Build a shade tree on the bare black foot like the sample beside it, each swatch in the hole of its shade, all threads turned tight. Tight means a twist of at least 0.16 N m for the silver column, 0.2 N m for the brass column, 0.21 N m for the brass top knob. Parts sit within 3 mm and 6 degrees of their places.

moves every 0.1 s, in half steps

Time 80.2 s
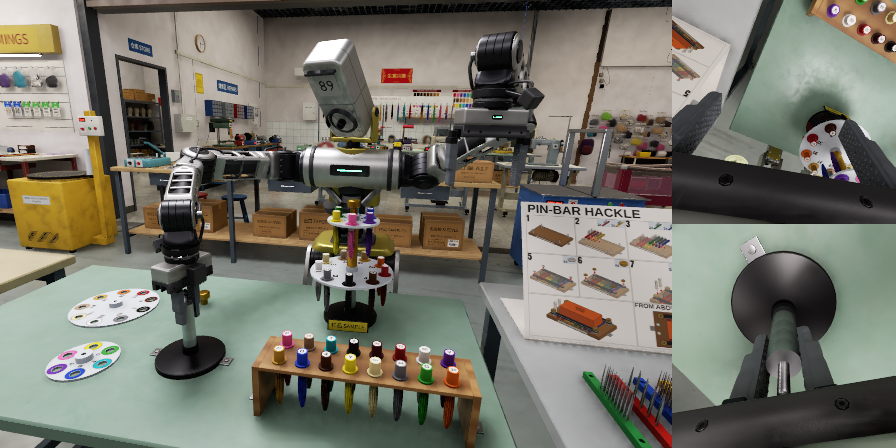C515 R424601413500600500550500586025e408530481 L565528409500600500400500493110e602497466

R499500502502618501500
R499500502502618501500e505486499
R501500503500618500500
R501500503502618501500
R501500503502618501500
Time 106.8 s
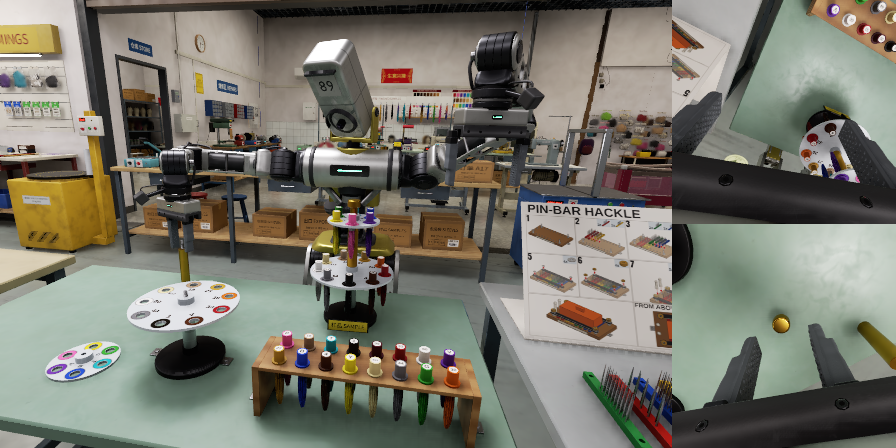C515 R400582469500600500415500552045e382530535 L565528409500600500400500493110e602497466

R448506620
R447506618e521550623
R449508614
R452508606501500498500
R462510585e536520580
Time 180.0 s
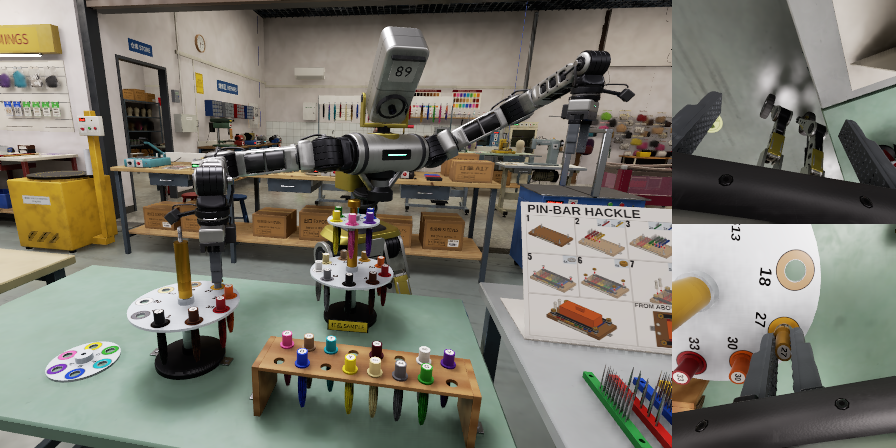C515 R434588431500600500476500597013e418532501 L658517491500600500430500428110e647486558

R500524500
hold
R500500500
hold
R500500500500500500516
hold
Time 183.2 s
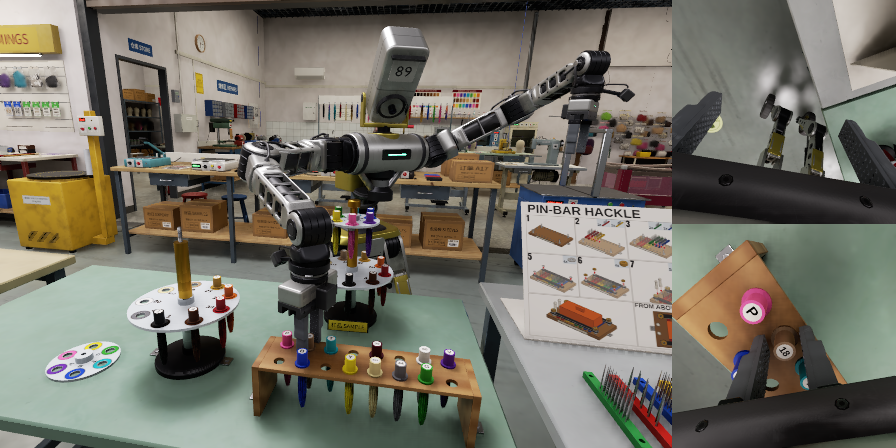C515 R488598387500600500552500585029e456524449 L658517491500600500430500428110e648486558

hold
hold
hold
R500496500
R500474500
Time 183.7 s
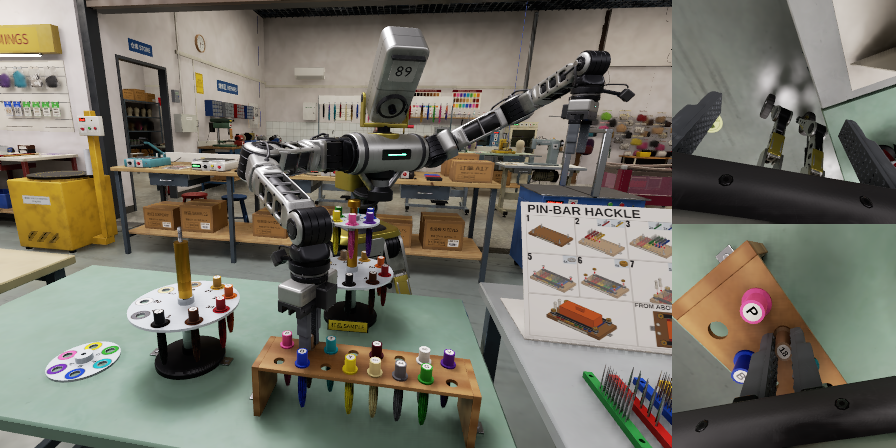C515 R488598387500600500552500585014e456524449 L658517491500600500430500428110e648486558

R500446500
R500418500
R496398502
R489390507
R473398517
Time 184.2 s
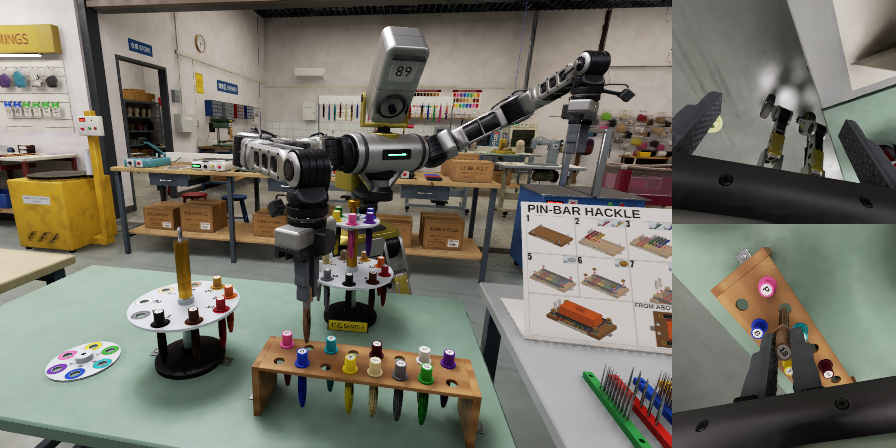C515 R487572388500600500552500585013e452518451 L658517491500600500430500428110e648486558

R446428535
R421456553
R406474562
R403482563
R405484564
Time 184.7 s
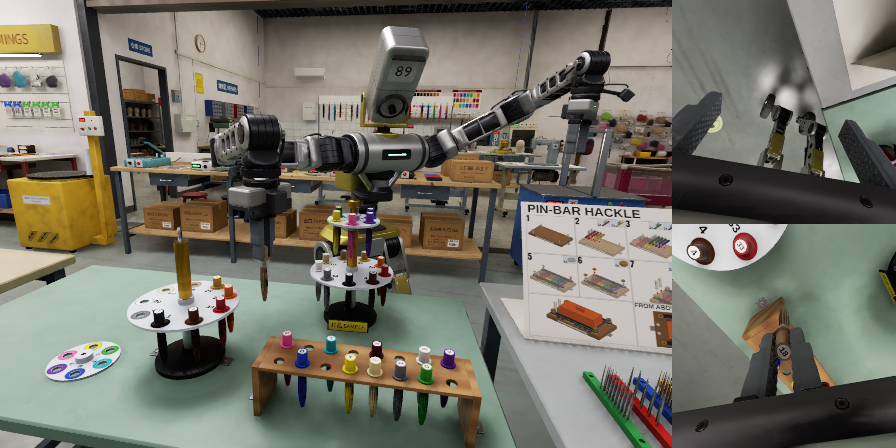C515 R464562404500600500552500585013e435520466 L658517491500600500430500428110e648486558

R405484564
R403488563e456534572
R403492563e463538569
R405498564e467530569
R405504564e469514577
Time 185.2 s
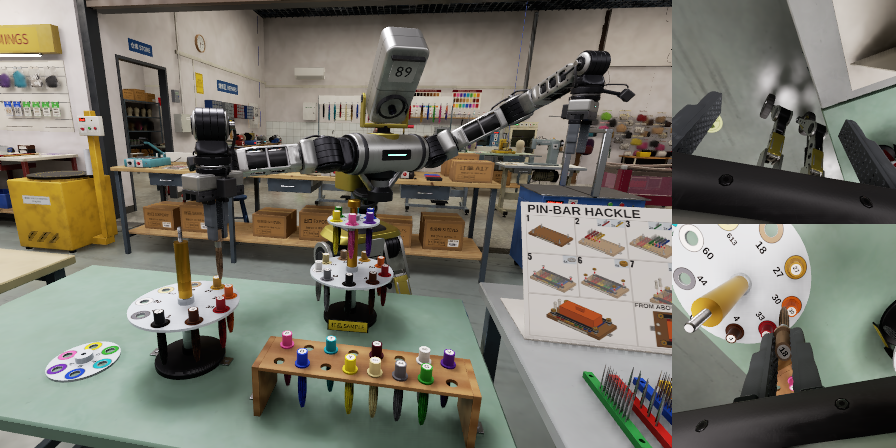C515 R437559421500600500552500585013e423529485 L658517491500600500430500428110e647486558

R409514561e472494581
R418524553500500500500e478484575
R438526540e485482559
R461522525e491480541
R481512512
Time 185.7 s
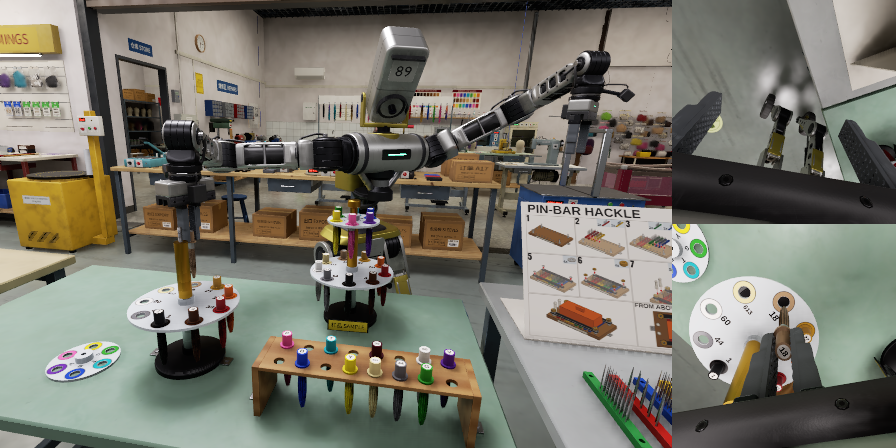C515 R420565433500600500552500585013e418525503 L658517491500600500430500428110e648486558

hold
R500500500
hold
R500504500
R503518499
R503536499
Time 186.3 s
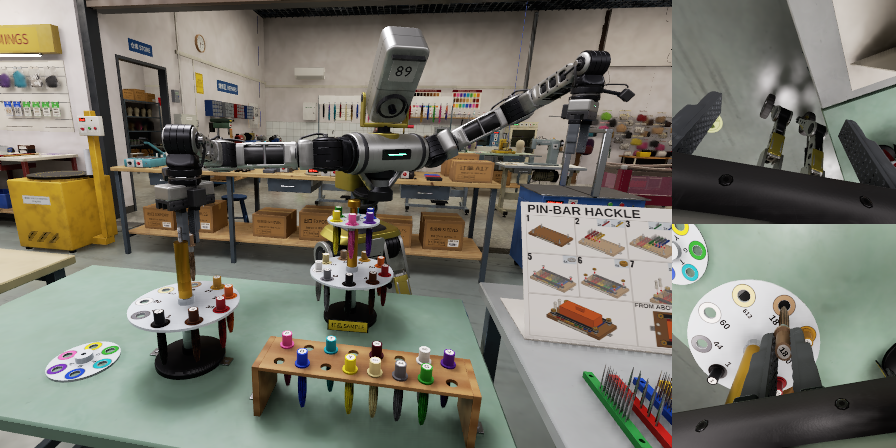C515 R420568433500600500552500585013e417525504 L658517491500600500430500428110e648486558

R500546500
R500554500
R500568500
R499578502e501514503
R497568501
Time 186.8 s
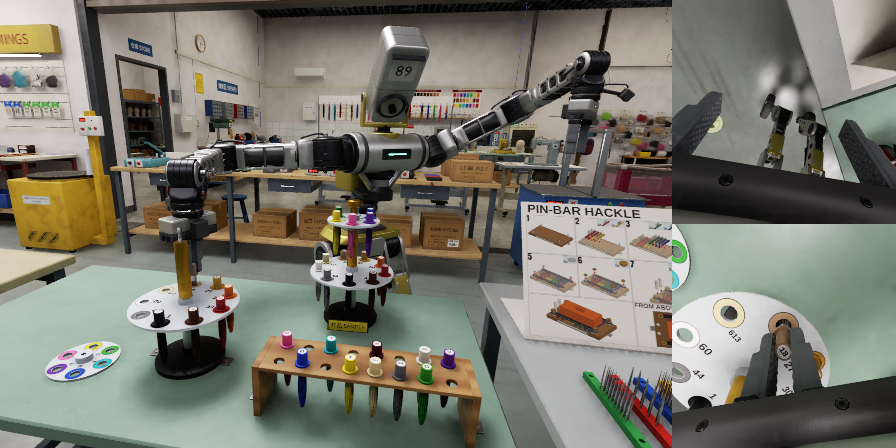C515 R420586433500600500552500585013e417526505 L658516491500600500430500428110e648485558

R498548499
R500524500
hold
hold
hold
R500500500500500500516
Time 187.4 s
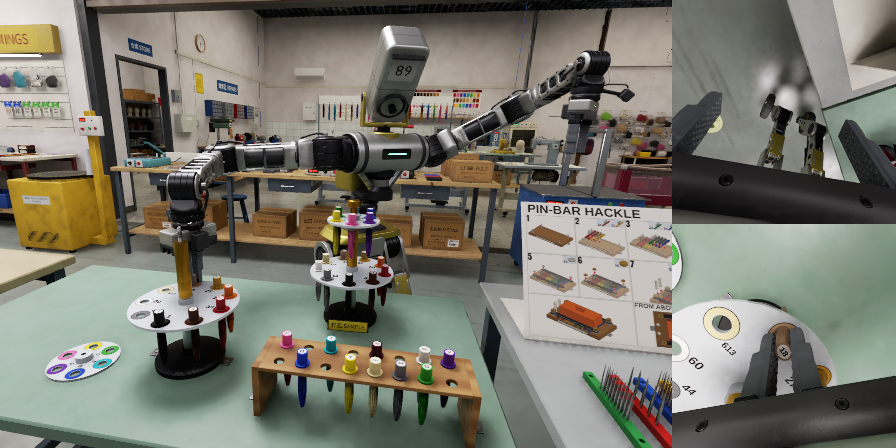C515 R420590433500600500552500585013e417527505 L658517491500600500430500428110e648485558

hold
hold
hold
R500486500
R502458501
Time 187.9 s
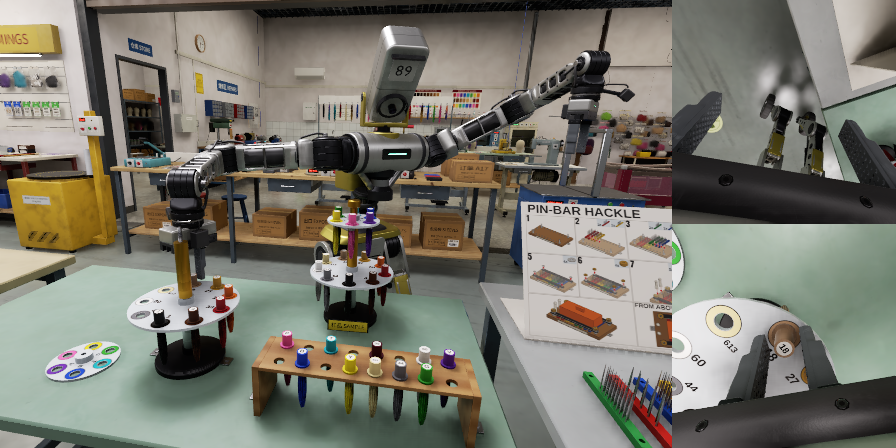C515 R420588433500600500552500585029e417527505 L658517491500600500430500428110e648485558

R518440501500512500500
R544434501500532500500e500500496
R573450491500554500500
R600478474500574500500
R613498461501586498500
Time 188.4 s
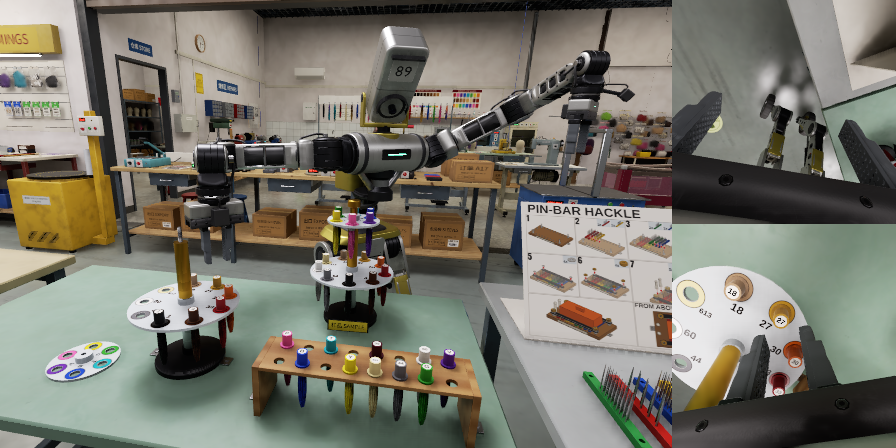C515 R439576429500600499585501553029e418526501 L658517491500600500430500428110e648486558

R613506449501588498500
R609506440501590498500
R605504435500590500500
R603504431500590500500
R600504428500590500500
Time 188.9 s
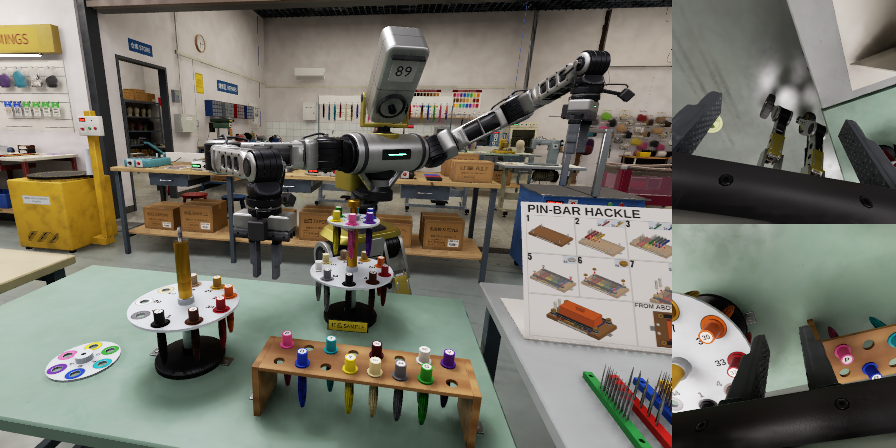C515 R468577412500600500596500472029e428523475 L658517491501600500430500428110e648486558

R599504427504590498500
R598504424510588492500e581492413 Le499500502
R596502423514588485500
R594498422513588482500
R594504422510588480500
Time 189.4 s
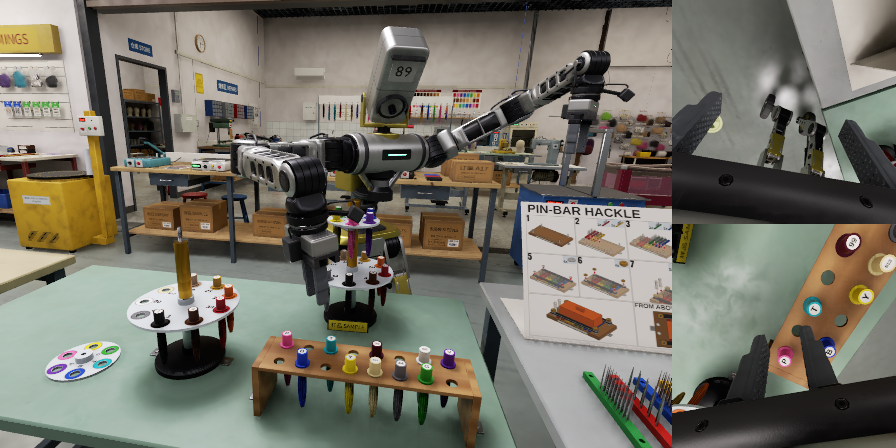C515 R495578391514599507543500410029e450522452 L658517491501600500430500428110e647485558

R593504421506586478500
R587504422502582478500
R581506425499578478500
R561522441499562483500
R536546464497538489500
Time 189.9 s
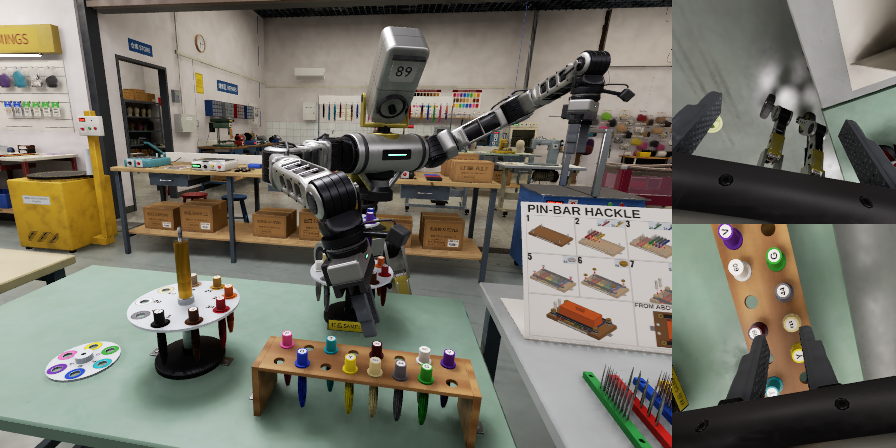C515 R514580373531595494480500402029e470525443 L658517491501600500430500428110e647485558

R515558483499518495500
R503558495498506499500
R501552498
R498548499
R498534499
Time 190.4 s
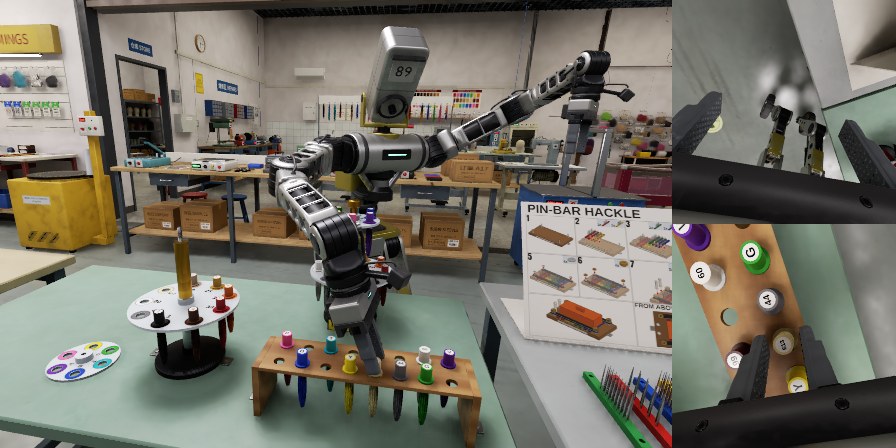C515 R517596371533594491472500404029e473531442 L658517491500600500430500428110e647485558

R499516502
hold
hold
hold
R500500500500500500483
hold
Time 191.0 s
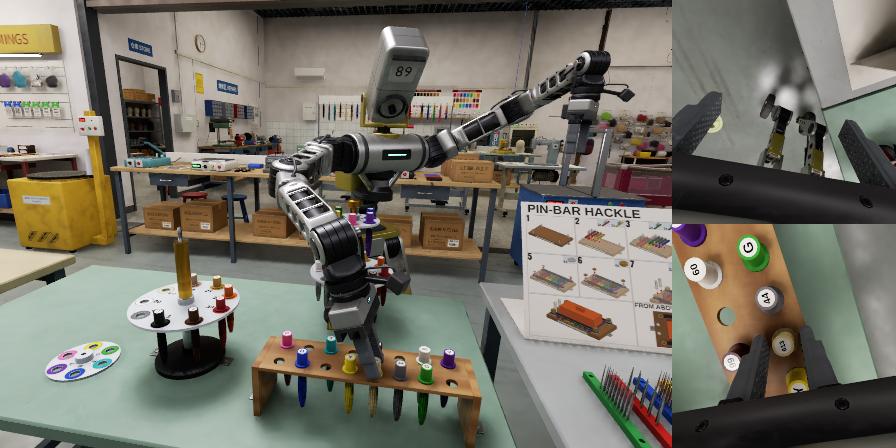C515 R517597371533594490472500404029e473532443 L658517491500600500430500428110e647486558

hold
hold
R498486499
R498460499
R500428500
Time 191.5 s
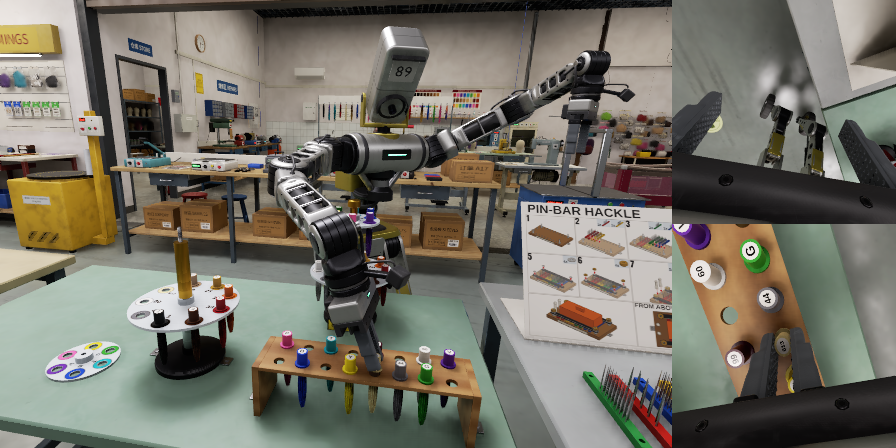C515 R516593371533594490472500404013e472531443 L658517491500600500430500428110e647485558

R502400501
R492390505
R479394515
R455416531e440464522
R427450551e411476539
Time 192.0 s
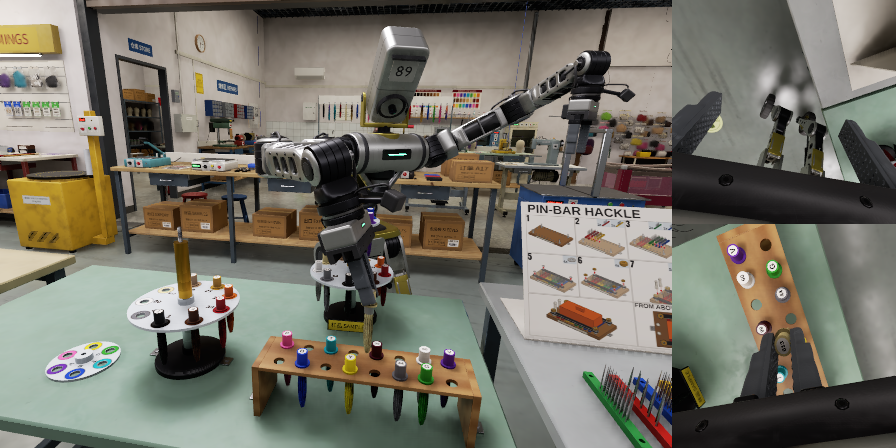C515 R511566374533594490472500404013e463519445 L658517491500600500430500428110e648485558

R408476563
R402488569
R400488568
R398490567
R399490565
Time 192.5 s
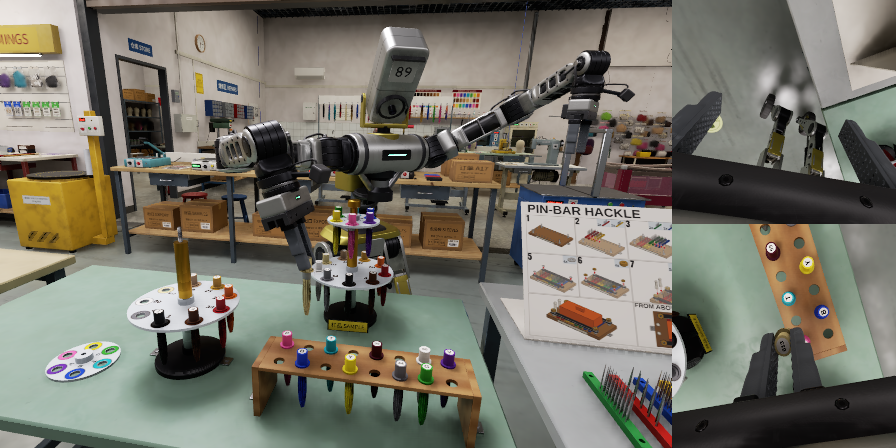C515 R485562393533594490471499404013e437521463 L658517491500600500430500428110e647486558

R398490564
R397490561
R397490561
R395490560
R395490558
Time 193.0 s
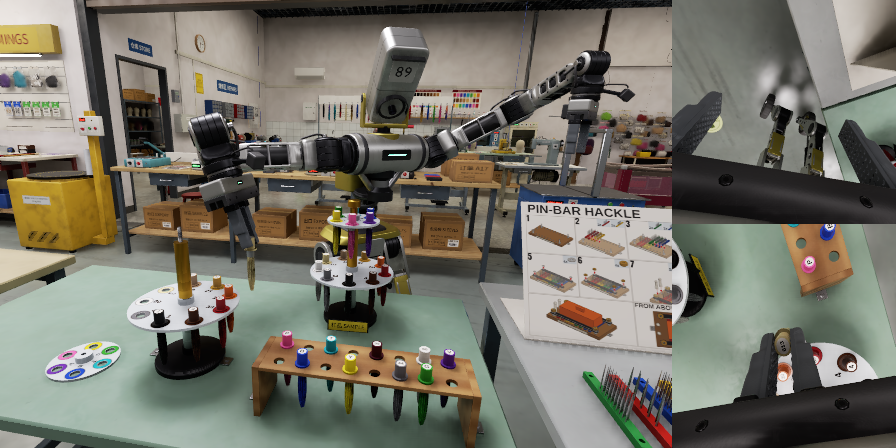C515 R456559410533594490472500404013e423525484 L658517491500600500430500428110e647486558

R392492554e479518557
R392494551
R392498547
R388502542e490490536
R389512533e492476528
